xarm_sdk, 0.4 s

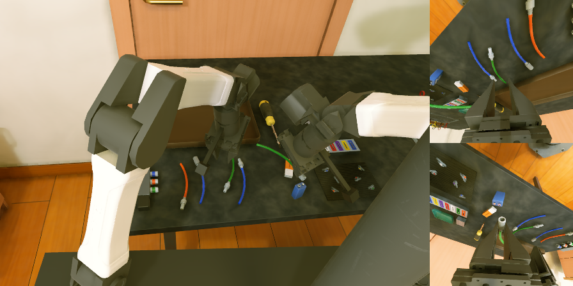R 324 -123 112, 43 5 -90, -42 89 -15, 13. L 387 57 92, 29 -14 -95, 40 92 -1, 29. Camera -144 144 701, 69 -8 -72, -5 -100 6
right.set_servo_cartesian([324.2, -123.3, 111.6, -170.6, 23.9, -150.8])
right.set_gripper_position(147)
left.set_servo_cartesian([387.4, 56.7, 92.0, -179.1, 18.7, 156.8])
left.set_gripper_position(329)

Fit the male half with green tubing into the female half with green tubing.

right.set_servo_cartesian([341.6, -147.6, 152.0, -162.9, 26.9, -137.5])
right.set_gripper_position(92)
left.set_servo_cartesian([367.4, 42.0, 63.9, -179.6, 19.6, 155.9])
